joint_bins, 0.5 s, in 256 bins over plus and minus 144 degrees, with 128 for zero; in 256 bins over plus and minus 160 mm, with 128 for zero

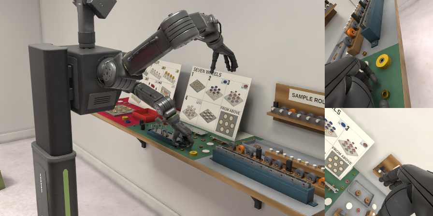R joints -13 124 27 115 100 -57 44, 485 -296 368, 0 0 -100, 100 0 0, 81, tips 13 -10 103, 18 89 104, 3 90 105, -11 90 102, -24 88 86. L joints 66 7 -99 94 42 -50 40, 412 -158 13, 0 0 -100, -49 87 0, 21, tips 14 -16 90, 14 -63 92, 6 -36 63, -8 -34 56, -18 -33 50. Torso joints 721. Base. Camera -626 -1411 640, 57 78 -27, 81 -59 1

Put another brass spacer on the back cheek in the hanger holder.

128 128 128 128 128 128 128 255 128 128 128 128 128 128 128 128 128 128 128 128 128 128 128 127 128 128 127 127 129 128 46 128 123 128 128 132 127 128 128 128 128 128 128 128 128 128 128 128 128 128
